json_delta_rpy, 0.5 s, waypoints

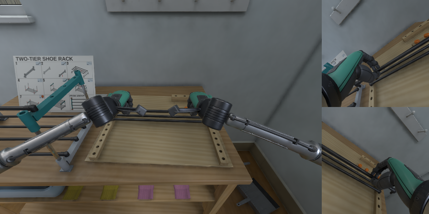R 595 -125 131, 42 -1 -91, 91 -3 42, 6, tips 15 36 124, 24 58 125, 6 58 125, -10 41 57, -22 40 52. L 604 135 131, 43 -1 -90, -90 3 -43, 6, tips 15 -35 124, 23 -57 126, 6 -57 125, -10 -41 57, -22 -41 52. Base. Head 0 27. Camera 167 0 470, 80 0 -60, 0 -100 0

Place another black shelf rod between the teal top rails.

{"right": {"position": {"x": -17.9, "y": -1.9, "z": 118.3}, "rotation": {"roll": -0.4, "pitch": -0.1, "yaw": 1.0}, "grip": 0.00, "thumb": {"thumb_x": 2.1, "thumb_y": 16.9, "thumb_z": -6.0}, "index": {"index_x": -1.8, "index_y": -8.8, "index_z": -3.1}, "middle": {"middle_x": -0.9, "middle_y": -7.2, "middle_z": -4.1}, "ring": {"ring_x": 0.1, "ring_y": 1.4, "ring_z": -1.4}, "little": {"little_x": 0.2, "little_y": 0.6, "little_z": -0.6}}, "left": {"position": {"x": -23.2, "y": -2.9, "z": 119.1}, "rotation": {"roll": -0.1, "pitch": 0.2, "yaw": 1.6}, "grip": 0.00, "thumb": {"thumb_x": 2.2, "thumb_y": -16.7, "thumb_z": -6.4}, "index": {"index_x": -1.5, "index_y": 8.6, "index_z": -3.0}, "middle": {"middle_x": -0.5, "middle_y": 8.7, "middle_z": -4.0}, "ring": {"ring_x": -1.0, "ring_y": -1.0, "ring_z": -1.0}, "little": {"little_x": 0.0, "little_y": -1.0, "little_z": -1.0}}, "base": {"forward": 0.0, "left": 0.1, "turn_left": 0.0}}
